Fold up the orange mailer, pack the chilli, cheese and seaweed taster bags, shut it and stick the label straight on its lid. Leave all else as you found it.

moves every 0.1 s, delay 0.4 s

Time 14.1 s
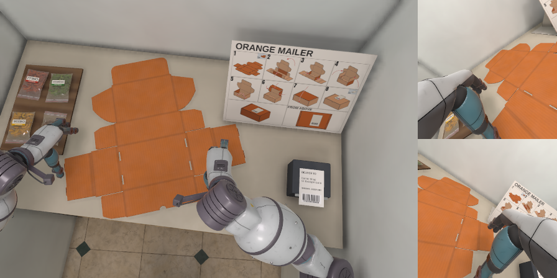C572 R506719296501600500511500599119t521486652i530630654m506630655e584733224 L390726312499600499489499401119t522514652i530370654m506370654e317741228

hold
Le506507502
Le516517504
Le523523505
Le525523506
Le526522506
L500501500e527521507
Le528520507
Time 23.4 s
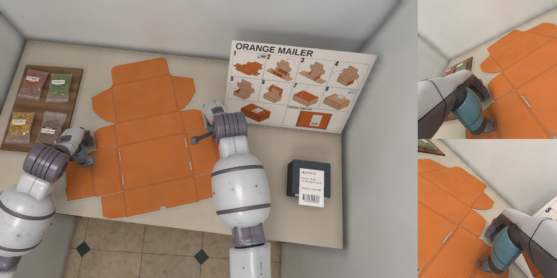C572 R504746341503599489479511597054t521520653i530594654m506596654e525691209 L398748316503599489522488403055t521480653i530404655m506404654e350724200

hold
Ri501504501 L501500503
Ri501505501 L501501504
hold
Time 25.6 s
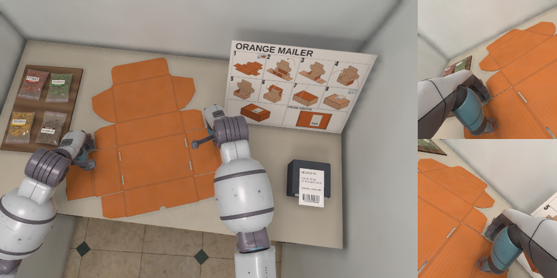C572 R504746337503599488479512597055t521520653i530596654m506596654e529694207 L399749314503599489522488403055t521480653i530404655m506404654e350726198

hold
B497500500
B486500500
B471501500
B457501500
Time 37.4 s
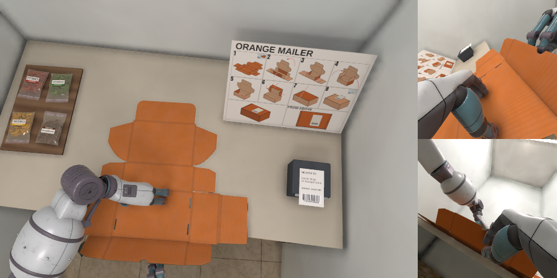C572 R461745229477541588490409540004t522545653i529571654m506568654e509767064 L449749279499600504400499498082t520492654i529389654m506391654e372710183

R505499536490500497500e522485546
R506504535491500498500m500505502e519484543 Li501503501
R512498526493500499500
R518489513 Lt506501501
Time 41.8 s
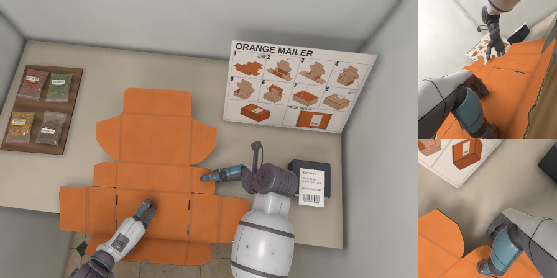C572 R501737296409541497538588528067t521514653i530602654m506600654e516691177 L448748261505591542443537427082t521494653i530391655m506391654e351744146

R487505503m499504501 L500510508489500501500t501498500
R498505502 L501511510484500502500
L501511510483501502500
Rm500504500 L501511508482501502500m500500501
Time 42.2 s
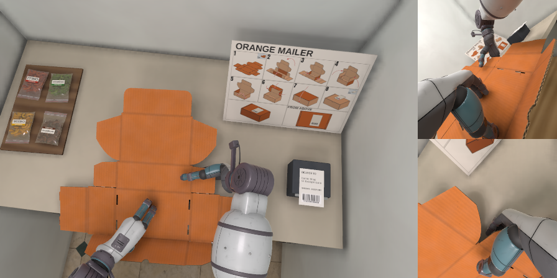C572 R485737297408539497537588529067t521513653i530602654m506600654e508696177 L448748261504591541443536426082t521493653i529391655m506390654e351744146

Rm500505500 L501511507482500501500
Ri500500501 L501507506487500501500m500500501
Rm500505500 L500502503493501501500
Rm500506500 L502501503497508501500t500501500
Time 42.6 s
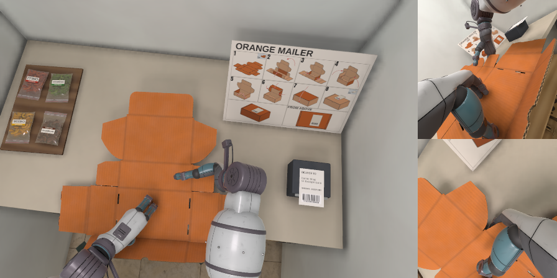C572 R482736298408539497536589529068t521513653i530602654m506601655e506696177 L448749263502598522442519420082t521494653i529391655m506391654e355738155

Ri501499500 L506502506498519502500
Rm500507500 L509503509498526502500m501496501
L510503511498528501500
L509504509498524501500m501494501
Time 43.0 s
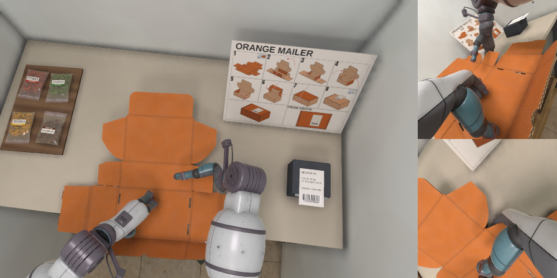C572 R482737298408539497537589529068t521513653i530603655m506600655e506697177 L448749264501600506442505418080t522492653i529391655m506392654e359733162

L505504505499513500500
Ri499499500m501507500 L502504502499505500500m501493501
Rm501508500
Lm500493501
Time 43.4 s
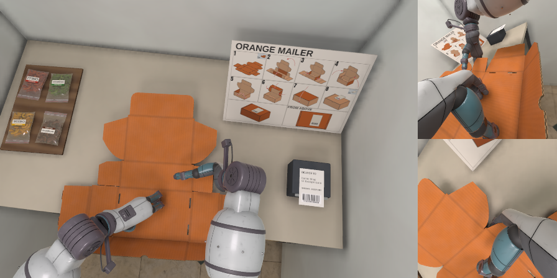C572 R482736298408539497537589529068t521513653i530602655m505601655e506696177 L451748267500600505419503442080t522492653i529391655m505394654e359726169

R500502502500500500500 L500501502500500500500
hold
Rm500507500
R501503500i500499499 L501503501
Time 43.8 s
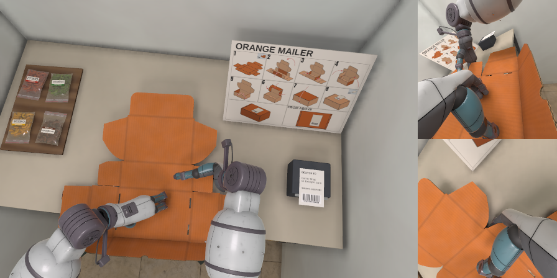C572 R482736298408539497537589528068t521513653i530602655m506601654e506696177 L452748268501600505413503451081t522492653i529391655m506392654e360724171

hold
Lm500498500
R501504500i500499500 L501503502499503501500
R502506499 L505505504498512502500m500499500
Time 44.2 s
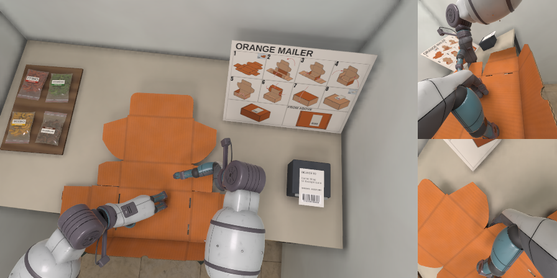C572 R482736298408539497537589528069t521513653i530602655m506603654e506696177 L452747268501600506413504451082t522492653i529391655m506389655e360724171

R502508498500500501500m500505501 L510507506497521502500
R502508498 L512507508497526502500
R501508499500500501500i500498501m499505501 L510507508498525502500
Ri500498501m498506500 L506513505499516501500
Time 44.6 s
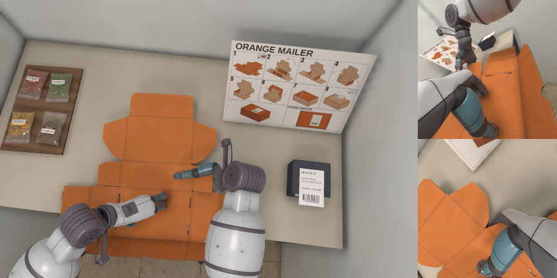C572 R482736298408539497537589528069t521513653i530603654m506603654e506696177 L452748268501600506411503454082t522493653i529391655m506389655e360724171

L503518502
Ri500498500m497507500 L501516500m501492502
Lm501492502
Rm496506500 Li501501500m501491502
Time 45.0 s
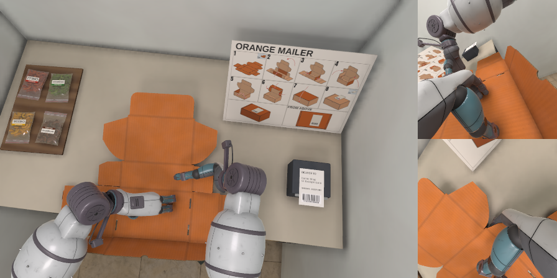C572 R482737297408539497537588530068t521513653i530603655m507601655e506698176 L456748271500600504401501486080t522493653i529391655m506394653e367716179

Rm496506500
R501507500i501500500m496506500 Lt500501500m501491502
Rm496506500 L501515501m501490502
L501516501
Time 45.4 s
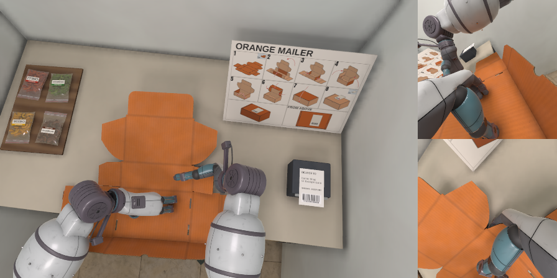C572 R482737297408539497537588530068t521513653i530601655m507602655e506698176 L456749271500600505401501488080t521493653i529390655m505394654e369715179

Rm495506500 L501517500m501489503
Ri499501500
L500517501m501489502
Rm495505499 Lm501489502
Lm501488501
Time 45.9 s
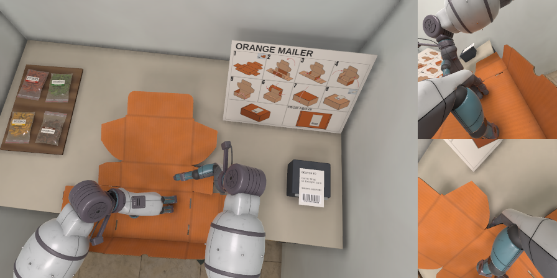C572 R482736297408539497537588531068t521513653i530601655m507602655e506698176 L456749271500600505401501488081t521493653i530391655m506393654e369715179

L501516500
R501508499498500501500
R502509496506498501500 L501517500m500490501
R503511491516495502500m496504499 L501518501
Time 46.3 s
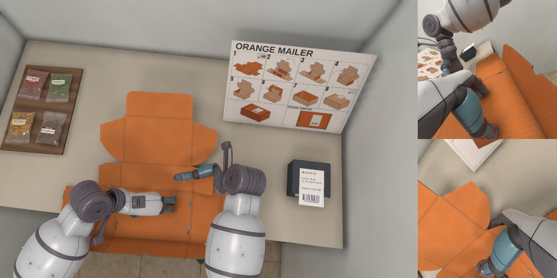C572 R482736297408539497537588531069t521513653i530602655m506603655e506698176 L456750271500600504401501488081t521493653i530391655m506392655e369715179

R504512489521494502500 Lt501502500
R504512489522494502500 Li499499500m499495501
R505511490522494501500m498507500 Lm499496501
R505511490523493501500e512536468 Lm498497501
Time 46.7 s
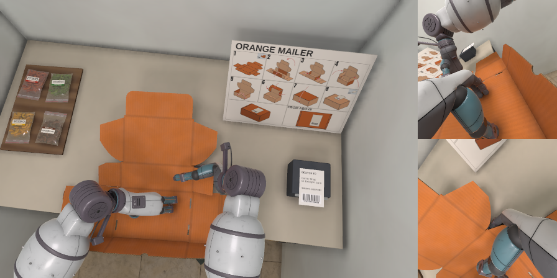C572 R482736297408540498536586537069t521513653i530602655m504602655e506703174 L456750271500600504401500488082t521493653i530391655m507389655e369715179

R505511490523493501500i500498500m499508501e523531467 Lt501501501m498499501
R504510490523493500500i500496500m499508501e526526467 L499517502499500500500m498500501
R503509491524494499500m500507501e525523468 Lt501500501m498501501
R501508491524494499500i500495500e523520469 Lm498502501
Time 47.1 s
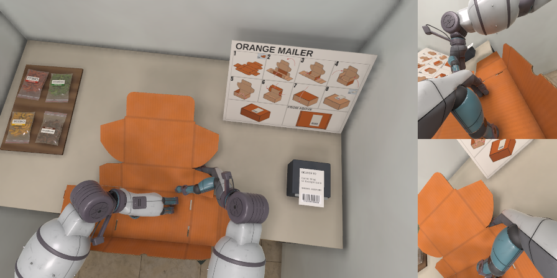C572 R483738292408540502531567567068t521513653i530604655m504600654e506723161 L456750271500600504401500489085t521494653i530391655m507386655e370715180

R500508490524495498500t498496500m503498500e516518472 Lt500499500m498503500
R500507491525495496500i500494500m503495500e513515475 Lt500498500
R500508493525495495500i500493500m502495500e507514479 Li501500500m498504500
R499509493524495495500 Lt500497500m499505500
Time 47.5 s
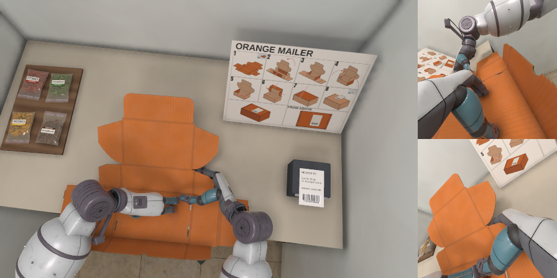C572 R484740288408540506522538590069t523517653i530605655m503607655e516733148 L457750271500600504401500489086t522495653i529391655m506386655e370715180

R499507493524495495500i500493500m500498500
R498503493524495494500e494511487 Lt500496500m499505500
R498502493525496493500i500494500e500508488 Li500501500m500505500
R499502494524496493500e496507491 Lm500506500
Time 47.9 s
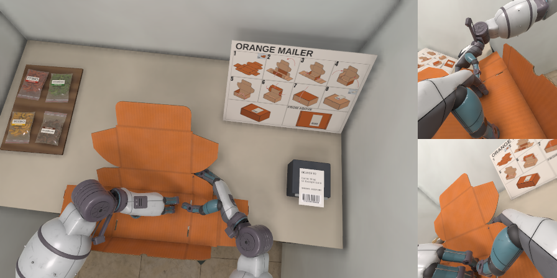C572 R485742285410542513515502599071t521513653i530605655m506604655e523739139 L457750271500600504401500489086t522495653i529390655m505387655e370715180

R499505496515497496500e495505495 Lt500496501m501505501
R498508499506499499500e501502497 Lt500495501i500502501
R498511501e505499498
R498514501i501498500e505499499 Li500503500
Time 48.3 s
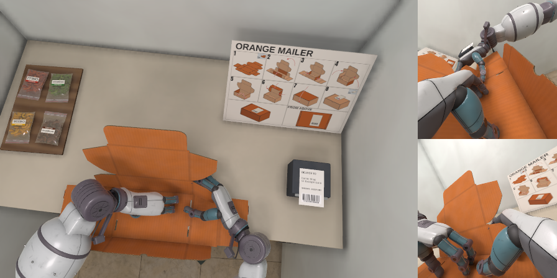C572 R485743282412543522507466594068t521513653i529601655m506602655e521744133 L457750271499600503401500489085t522495653i530390654m505389654e370715180

R498513501i500499500 L498517501t499495500m501504500
Rt495498500
Rt493496500 Lt499494500
Rt491494500i500499500
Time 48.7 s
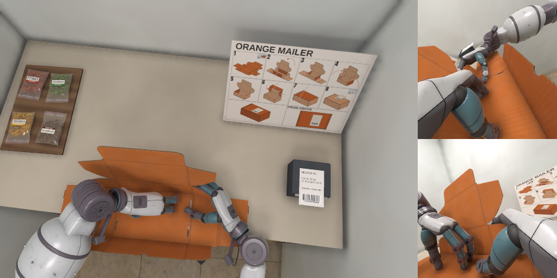C572 R485743281413542527504453588066t524515653i530600655m506602655e521744132 L457750271500600504401500489084t522494653i530390655m505390655e370714180

Rt490494500 Lt500495500i500504500
R498510501503500499500t489493500 Lt500494500i500506500m501506500
R499510501505500499500t489492500i500499500 L498515501t500491500i500510500m501509500
R499510501506500499500t487491499 L498510501t500487500i500513500m501512500
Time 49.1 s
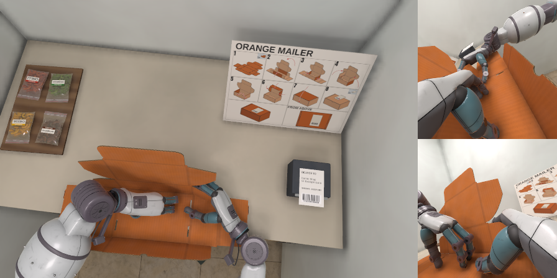C572 R485744280413542526504453588064t527518653i530601655m506602655e522744132 L457750271499600504401500488083t521495653i530391654m505391655e370715180

R499511501507501498500t486490499 L498504502t501486500m500506500
Rt484489499 L499498503i500506500m500504500
Rt481489499i500499500 L498492502499500499500t501496500i500504500m500503500
R498511500503500499500t479488498i500499500 L482486501494493494500t500497500
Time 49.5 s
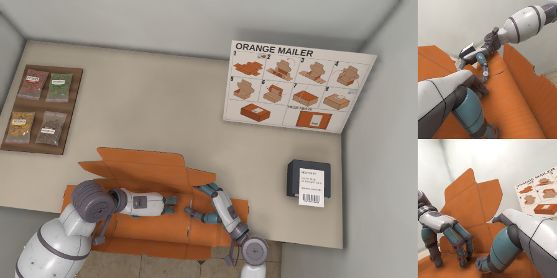C572 R485744280413541527504451587063t527518653i530601654m506602655e522744132 L457750271500600504401500488081t521494653i530392654m506394654e370715180

R498511500t478488498i501500500 L461485500488485488500t500492500i500507500m500503500
Rt476488497i501500500 L449487500485480485500t500501500i500501500m500501500
Rt475487497 L448487500485479485500t500499500i500501500
Rt474487497 L449488500485480485500t500502500i500497500
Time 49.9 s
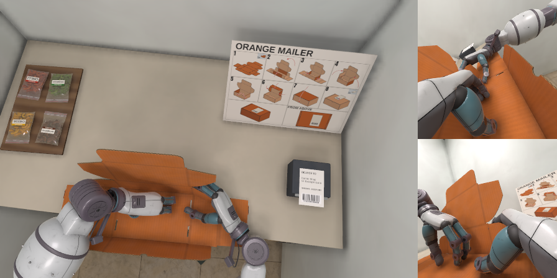C572 R486744280413541529504448585064t529517653i530601654m506602655e521745132 L456748271500600503401500488059t522482653i530402654m506402655e369714180

Rt473487496 L450489500485480485500
Rt473486496 L450491501484480485500i500499500
Rt472486496 L451494503484480485500
Rt472487496 L454498506484480485500
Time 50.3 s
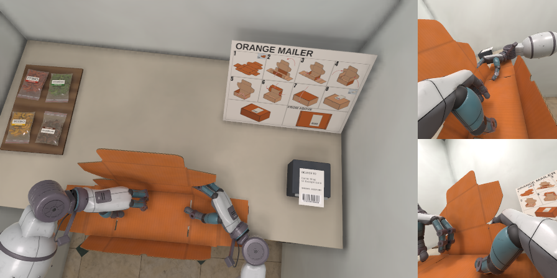C572 R485744280413540529504447585066t527516653i530602654m506602655e520745132 L438740269521597487409514461055t522480653i530405654m506404655e355720173

Rt488494499i500498500m500499499 L457502509485480485500
Rt494502500i500495500m500497499 L459506513485480485500
Rt496507500i500492500m500496500 L463511517485480485500
Rt494504500i500493500m500498500 L473515523485480486500
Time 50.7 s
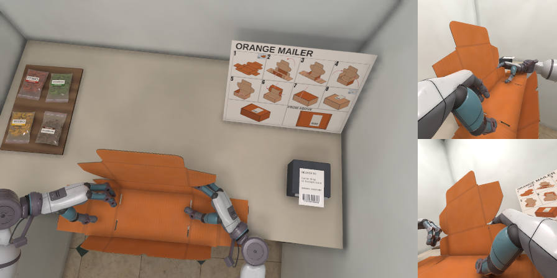C572 R485743280413539529504448585067t525515653i530602654m506602655e520745132 L417734268547585477430521432055t522480653i530404654m506404655e342726162

Rt493499500i500497500 L483520529485480486500
Rt493493500m500501500 L500524538486481486500e518505505
Rt492492500i500501500m500502500 L514528542487482488500
Rt492491500 L516520530492489493500
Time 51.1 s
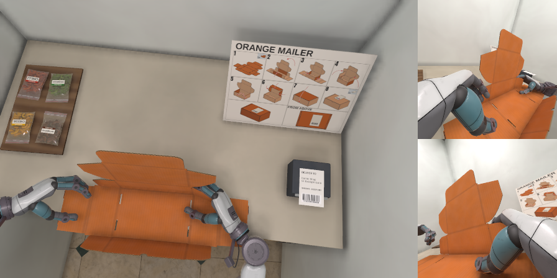C572 R486744280413540529504447585060t528519653i530601654m506600654e520745132 L400734273572566479459516410055t522480653i530404654m506404655e337731154

Rt492490500i500501500 L508509512
Ri500501500
Rm500501500 L500502500500499501500
Rt491490500
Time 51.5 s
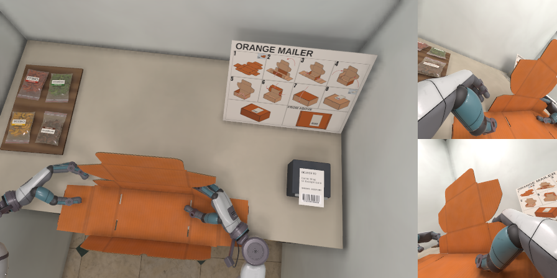C572 R486745281413540529503446584056t530523653i530599654m506600654e520745132 L399743288588546489487501401055t522480653i530404654m506404655e344733156

hold
hold
hold
hold
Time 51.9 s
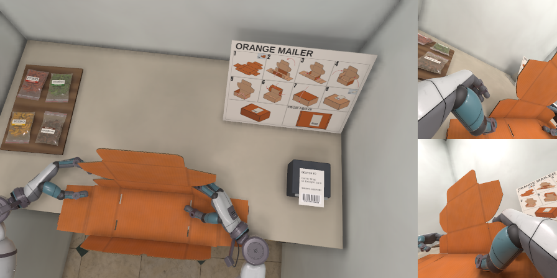C572 R486745281413540529503446584059t530522653i530601654m506601654e520745132 L401744291589544492491499400055t522480653i530404654m506404655e346733157

L500503502
hold
L500502501
hold
hold
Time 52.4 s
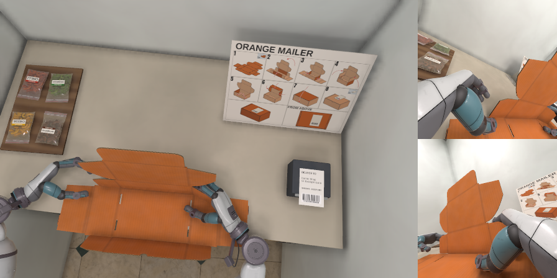C572 R486745281413540529503446584059t530522653i530602654m506601654e520745132 L401744291589544492491499400055t522480653i530404654m506404655e346733157

R500508499 L518500497
R501508500 L533498492501499500500
L526497481501499502500
L509497470501499506500
L505497467501498510500
L512497469501497513500
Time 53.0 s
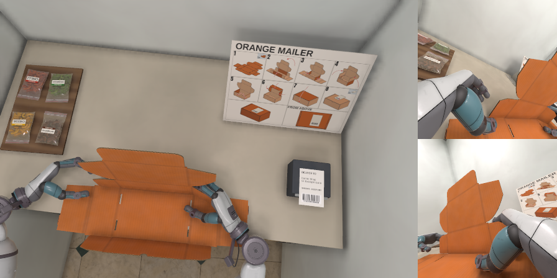C572 R486745281413540529503446584059t530522653i530602654m506601654e520745132 L403744291589544492491499400055t522480653i530404654m506404655e347734157

L523496474502495515500
L531497479504493515500
L536499486506491515500
L538500492507490514500
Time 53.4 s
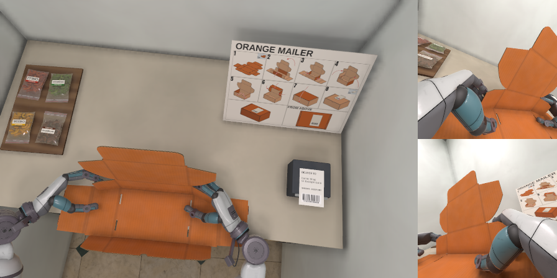C572 R486745281413540529503446584060t531521653i530602654m506601654e520745132 L411743280585552495494501400056t522480653i530403654m506404655e343740147

L539501501508491513500
L537501509507493512500i500501500
L534501517506495510500i500501501
L530501521505497508500
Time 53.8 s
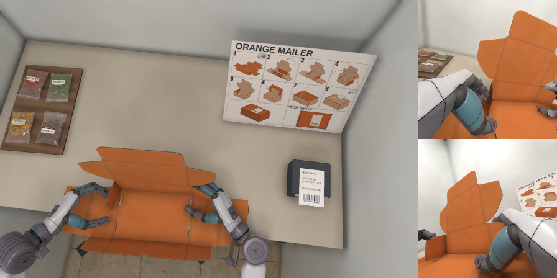C572 R486745281413540529503446584060t531521653i530602654m506601654e520745132 L422742270571570508505507400055t522480653i530403654m506404655e342744140

L518502514
L504501505m500498500
L486502494497502496500i500499499
L470503487495504492500m500496500
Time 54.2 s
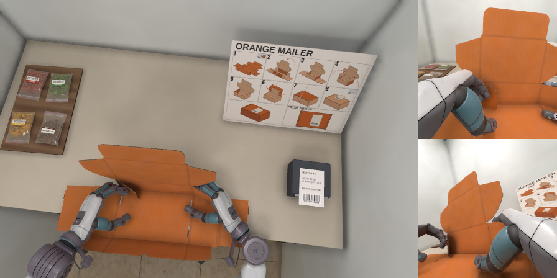C572 R486745281413540529504446584060t531521653i530602654m506601654e520745132 L436741274556579524514519403054t522480653i530405654m506404655e356747143

L461503486493506490500
L460502490492508488500m500500501
L459503500492510487500m500501500
L460503507492510487500
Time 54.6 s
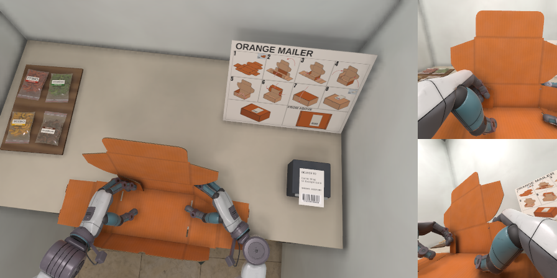C572 R486745281413540530504446584061t531521653i529603654m506601654e520745132 L439741276555580525514520403054t522480653i530405655m506405654e358747145

L474501507495506492500
L490500504498502497500
hold
hold
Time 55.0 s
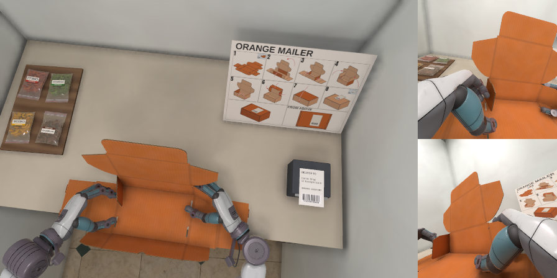C572 R486745281413540530504446584061t531521653i529602654m506601654e520745132 L423742270569572510506508401056t522480653i530404654m506403655e342745140

hold
L478499496505498504500
L456497490511495508500
L449498483515493511500
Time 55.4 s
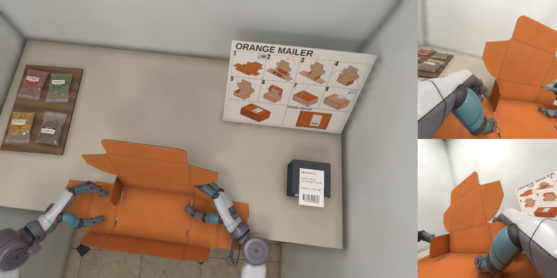C572 R486745281413540530504446584061t531521653i529602654m506601654e520745132 L416742272575567503501504400055t522480653i530404654m506404654e338742141

L455502476516493512500
L468509465517492513500
L480516456518492514500
L491521450519492515500
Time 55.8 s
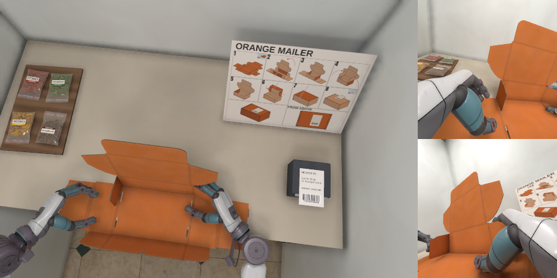C572 R486745281413540529504446584061t531520653i529602654m506601654e520745132 L406741270570570511504512401055t522480653i530404654m506404654e331742135

L499522449518492514500
L515522454516492513500
L530519463514493511500
L543514478511495508500
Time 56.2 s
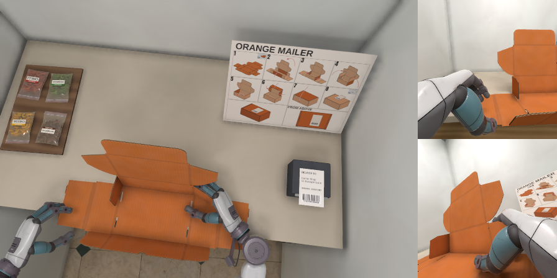C572 R486745281413540529504446584061t531520653i529602654m506601654e520745132 L391744256552576538510538408055t522480653i530404654m506404654e323748111

L548509493506497505500
L532499511500501502500e520505516
L512490525495505499500e476493542
L505485530491509497500e456485557
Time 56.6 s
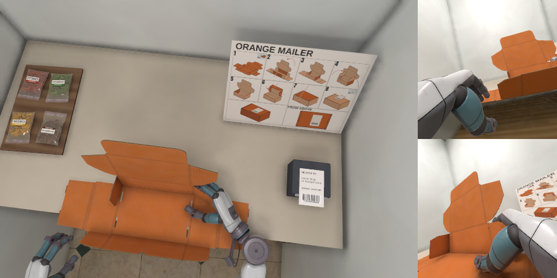C572 R486745281413540529504446584061t531520653i529602654m506601654e520745132 L396751237533572561510562422055t522480653i530404654m506404654e343762080

L511485528488512496500
L520485521486514496500
L525485513485514496500
L527489503485512497500i501498501
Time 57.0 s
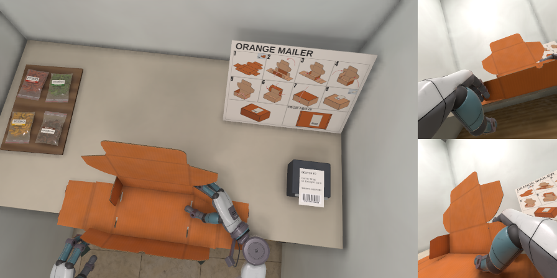C572 R486745281413540530504446584061t531520653i529602654m506601654e520745132 L409751240530571563507565424055t522480653i530404654m506404654e354765085

L528493494486508497500
L528498487488506497500
L527501483491505498500
L525504481493504499500
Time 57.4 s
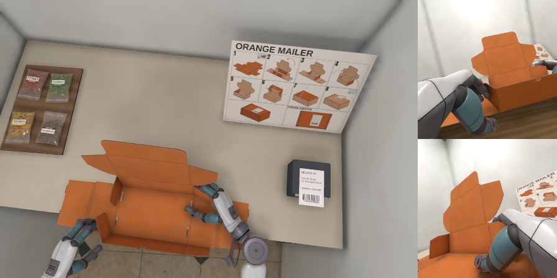C572 R486745281413540529504446584061t531520653i529602654m506601654e520745132 L417745248544580541495548413055t522480653i529405654m506404654e337755110

L521505481494503499500
L513504488
L503502499i500501499
L488499512503499500500
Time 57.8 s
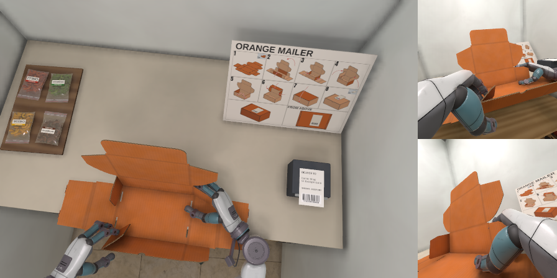C572 R486745281413540529504446584061t531520653i529602654m506601654e520745132 L429743242550584522488532406056t522480653i530403655m506404654e338753119

L476497521506497501500
L470498524508496502500
L469499522509495502500
L467504515511494502500
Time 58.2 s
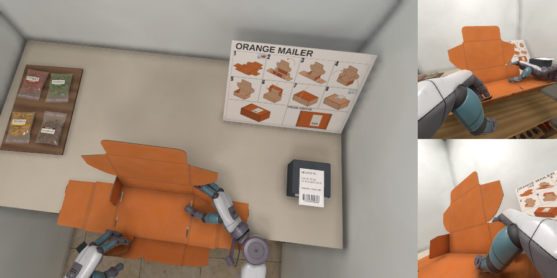C572 R486745281413540529504446584061t531520653i529602654m506601654e520745132 L435744236552584517486528405056t522480653i530403655m506403654e340754119

L467508508512493502500
L479507503508495502500
L493503501
L500502502501500500500
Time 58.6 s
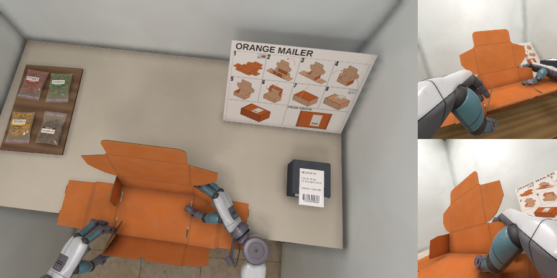C572 R486745281413540529504447584061t531520653i529602654m506601654e520745132 L423743246548583529490538408056t522480653i530403654m506404654e335752117

hold
hold
hold
hold
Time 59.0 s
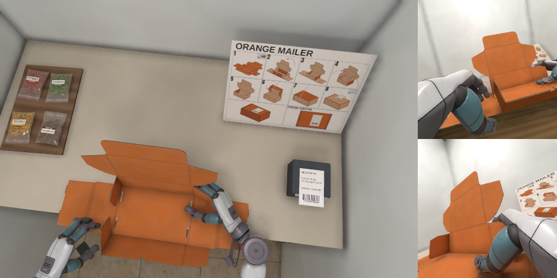C572 R486745281413540529504446584061t531520653i529602654m506601654e520745132 L413744248544580541495548413056t522480653i530403654m506404654e334754110

L501501501
L501500501
hold
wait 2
R499508499501500498500t491498500i500495500m500498500 L490498492509498496500
